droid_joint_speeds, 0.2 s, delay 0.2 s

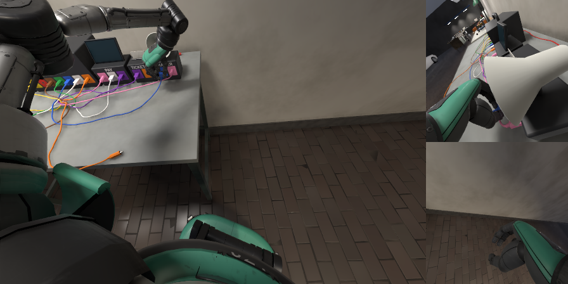R joints 148 84 -83 113 -90 110 -139, 395 -385 359, 0 1 -100, 96 -27 0, 24, tips 15 27 124, 24 66 125, 6 66 125, -10 40 66, -21 39 59. L joints 118 42 -123 65 79 -102 140, 590 451 55, 7 12 -99, 50 -86 -6, 9, tips 13 -32 124, 23 -59 125, 6 -54 125, -10 -43 56, -22 -42 51. Torso joints 175. Base. Head 21 46. Camera 165 29 384, 48 25 -84, 35 -93 -8

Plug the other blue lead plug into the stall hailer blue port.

[0.00, -0.01, 0.00, -0.02, 0.00, 0.00, -0.01, 0.75, 0.000, 0.000, 0.000, 0.000, 0.000, 0.000, 0.000, 0.000, 0.000, 0.000, 0.000, 0.000, 0.000, 0.000, 0.000, 0.30, 0.28, -0.21, 0.73, 0.10, -0.09, 0.39, 1.00, 0.000, 0.000, 0.000, 0.000, 0.000, 0.000, 0.000, 0.000, 0.000, 0.000, 0.000, 0.000, 0.000, 0.000, 0.000, -0.003, -0.002, 0.000, 0.00, 0.00, 0.00]
